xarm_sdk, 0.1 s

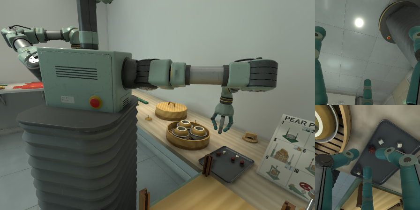R 250 -583 133, 0 1 -100, -72 -70 0, 34, tips 0 -25 146, 21 12 147, -22 12 147. L 376 298 350, 0 0 -100, 0 -100 0, 142, tips 0 82 147, 71 -41 147, -71 -41 147. Base. Camera -533 -336 490, 94 12 -30, 14 -99 5
right.set_servo_cartesian([249.8, -583.1, 133.2, -179.8, 0.3, -45.9])
right.set_gripper_position(202)
right.move_thumb(0.0, -25.2, 146.4)
right.move_index(21.4, 12.3, 146.8)
right.move_middle(-21.6, 12.4, 146.8)
left.set_servo_cartesian([375.7, 298.1, 350.3, -180.0, 0.1, 0.0])
left.set_gripper_position(850)
left.move_thumb(0.0, 82.0, 146.6)
left.move_index(71.1, -41.0, 146.5)
left.move_middle(-71.1, -41.1, 146.5)
base.move(0.0, 0.0, 0.0)

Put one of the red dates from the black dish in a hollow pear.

right.set_servo_cartesian([199.9, -641.6, 129.2, -180.0, 0.3, -42.7])
right.move_thumb(0.0, -25.3, 146.4)
right.move_index(21.1, 12.3, 146.8)
right.move_middle(-21.1, 12.0, 146.8)
left.set_servo_cartesian([375.8, 297.9, 350.8, -180.0, 0.0, 0.0])
base.move(-0.1, 0.0, 0.0)
